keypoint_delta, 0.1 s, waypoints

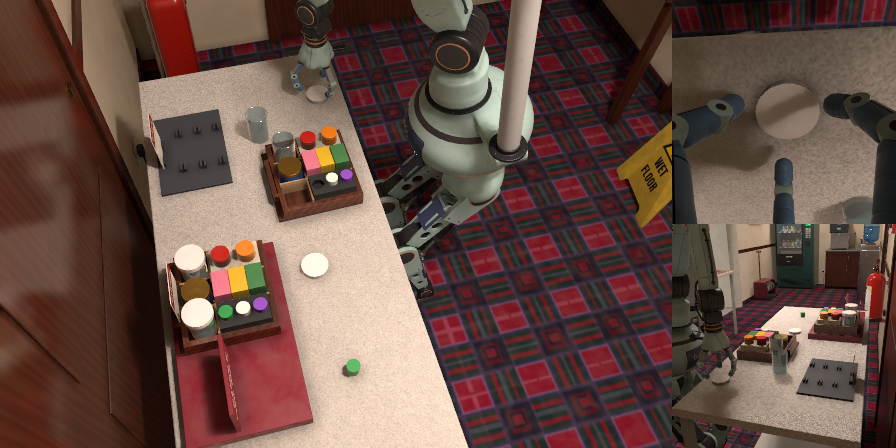R -57 1216 1272, 0 100 0, -32 0 -95, 73, tips 0 -45 147, 39 22 146, -39 22 147. Base. Camera 1260, 0 83 55, 100 0 0

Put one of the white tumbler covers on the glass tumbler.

R500502499501499506499500497t500500499i500500500m500500500 B499500500
